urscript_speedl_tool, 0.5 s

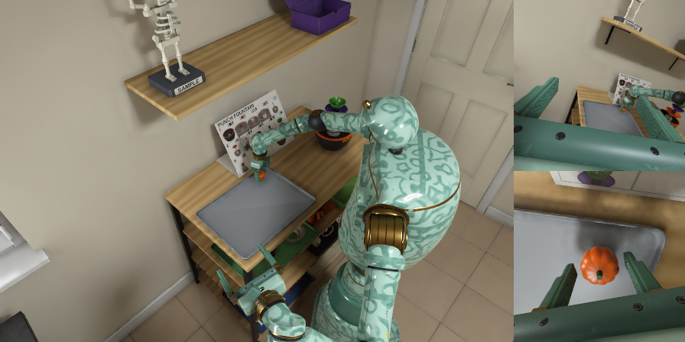R -37 1249 1257, 0 100 -1, 44 1 90, 67. L -73 791 486, -49 7 87, 85 -17 49, 110. Base. Camera 1289, -3 70 72, 100 4 0

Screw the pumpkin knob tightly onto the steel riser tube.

speedl(in_tool([0.001, 0.000, 0.007, 0.00, 0.00, 0.00]), a=5) # right
rq_move(192) # right
speedl(in_tool([0.000, 0.000, 0.000, 0.00, 0.00, 0.00]), a=5) # left
rq_move(0) # left
set_base([0.000, 0.000, 0.000])
